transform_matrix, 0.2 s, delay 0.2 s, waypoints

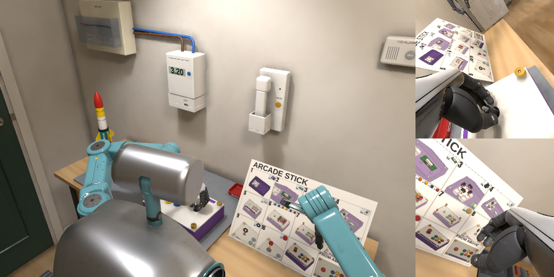R 444 -344 203, 0 0 -100, 96 -26 0, 25, tips 15 27 124, 24 67 126, 6 67 125. L 437 118 102, 0 1 -100, -33 95 1, 16, tips 15 -30 125, 24 -61 125, 6 -62 125. Base. Camera -229 -458 842, 70 54 -46, 61 -79 -1
right matrix: 0.263 0.965 0.005 0.444 0.965 -0.263 -0.001 -0.344 0.001 0.005 -1.000 0.203; gripper: 0.025; thumb: 0.015 0.027 0.124; index: 0.024 0.067 0.126; middle: 0.006 0.067 0.125
left matrix: -0.945 -0.327 -0.001 0.437 -0.327 0.945 0.006 0.118 -0.001 0.006 -1.000 0.102; gripper: 0.016; thumb: 0.015 -0.030 0.125; index: 0.024 -0.061 0.125; middle: 0.006 -0.062 0.125
base: 0.000 0.000 0.000

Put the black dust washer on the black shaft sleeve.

right matrix: 0.270 0.963 0.003 0.444 0.963 -0.270 -0.001 -0.344 -0.001 0.004 -1.000 0.203; middle: 0.006 0.067 0.126
left matrix: -0.949 -0.316 -0.001 0.444 -0.316 0.949 0.007 0.124 -0.002 0.007 -1.000 0.128; gripper: 0.020; thumb: 0.015 -0.028 0.125; index: 0.023 -0.064 0.125; middle: 0.006 -0.064 0.126
